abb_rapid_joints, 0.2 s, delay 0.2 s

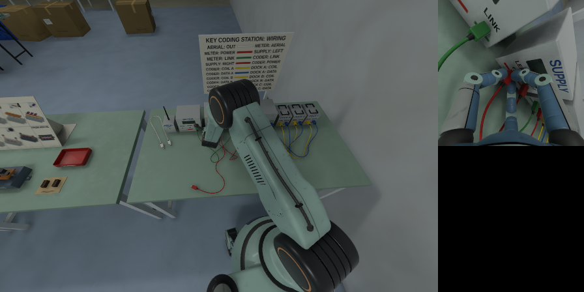R joints -18 57 100 36 -38 46, 649 130 51, 79 -11 -60, 17 -91 39, 10, tips 0 -16 145, 8 4 143, -12 8 145. Torso joints 307. Base. Head -11 56. Camera 39 196 767, 54 -11 -83, -19 -98 0
MoveAbsJ [-18.2,56.5,100.4,36.1,-38.5,46.3], vmax, fine, tool0;
g_MoveTo 10.3;
Set_thumb [0.0,-15.8,145.3];
Set_index [7.6,4.1,142.7];
Set_middle [-12.5,8.3,145.1];
Set_torso [307.3];
Set_base [0.0,0.0,0.0];
Set_head [-11.2,56.3];

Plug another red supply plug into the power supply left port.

MoveAbsJ [-17.9,56.9,99.3,36.2,-37.8,45.8], vmax, fine, tool0;
g_MoveTo 0.4;
Set_thumb [0.0,-9.6,142.3];
Set_index [7.2,4.0,142.5];
Set_middle [-6.6,0.5,141.0];
